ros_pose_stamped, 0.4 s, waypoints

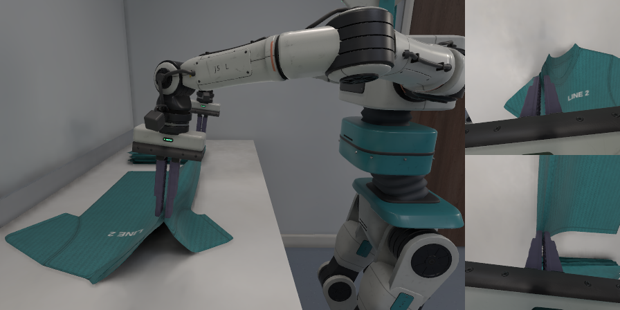R 628 -294 135, 14 0 -99, 99 3 14, 4. L 599 331 136, 14 0 -99, 99 4 14, 8. Base. Camera 432 874 399, 5 -96 -26, -100 -5 1
right_pose: {position: {x: 0.6277, y: -0.2938, z: 0.1350}, orientation: {x: 0.694, y: 0.717, z: 0.049, w: 0.048}}
right_gripper: {position: 0.0037}
left_pose: {position: {x: 0.5986, y: 0.3312, z: 0.1360}, orientation: {x: 0.691, y: 0.720, z: 0.049, w: 0.049}}
left_gripper: {position: 0.0080}
base: {forward: 0.0000, left: 0.0000, turn_left: 0.000}

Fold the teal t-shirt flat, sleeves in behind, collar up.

right_pose: {position: {x: 0.6450, y: -0.2935, z: 0.1859}, orientation: {x: 0.691, y: 0.715, z: 0.078, w: 0.076}}
right_gripper: {position: 0.0026}
left_pose: {position: {x: 0.6153, y: 0.3324, z: 0.1868}, orientation: {x: 0.689, y: 0.717, z: 0.078, w: 0.072}}
left_gripper: {position: 0.0084}
